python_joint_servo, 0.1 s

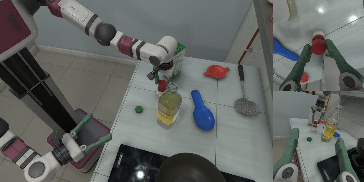R joints 27 7 53 -85 76 -100, 503 -16 191, 18 98 -9, 98 -18 0, 96. L joints 51 20 44 19 -95 95, 558 337 108, 0 0 -100, -100 -9 0, 37. Torso joints 887. Camera 782 -128 742, -38 46 -81, 81 58 -5
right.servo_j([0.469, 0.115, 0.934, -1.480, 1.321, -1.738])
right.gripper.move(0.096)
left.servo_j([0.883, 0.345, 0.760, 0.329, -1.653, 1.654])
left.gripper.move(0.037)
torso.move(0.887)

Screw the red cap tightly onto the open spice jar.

right.servo_j([0.477, 0.114, 0.920, -1.480, 1.319, -1.742])
left.servo_j([0.889, 0.345, 0.714, 0.336, -1.616, 1.211])
left.gripper.move(0.028)
